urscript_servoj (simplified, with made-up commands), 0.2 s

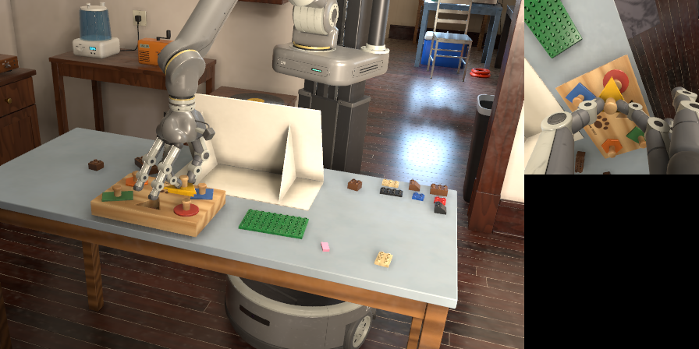R joints -10 54 -3 80 -11 53 -3, 700 85 120, 0 0 -100, 100 -10 0, 17, tips 0 -24 175, 30 106 171, 0 16 177, -30 106 171. Torso joints 820. Camera 1524 977 677, -72 -57 -41, -64 77 5
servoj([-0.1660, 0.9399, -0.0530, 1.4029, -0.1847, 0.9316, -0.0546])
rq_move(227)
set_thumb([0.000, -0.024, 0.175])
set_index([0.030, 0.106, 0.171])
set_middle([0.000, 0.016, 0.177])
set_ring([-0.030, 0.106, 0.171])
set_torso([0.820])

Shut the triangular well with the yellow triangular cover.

servoj([-0.1041, 1.0079, -0.0591, 1.2870, -0.1954, 0.9893, -0.1098])
rq_move(251)
set_thumb([0.000, -0.022, 0.175])
set_middle([0.000, 0.012, 0.176])
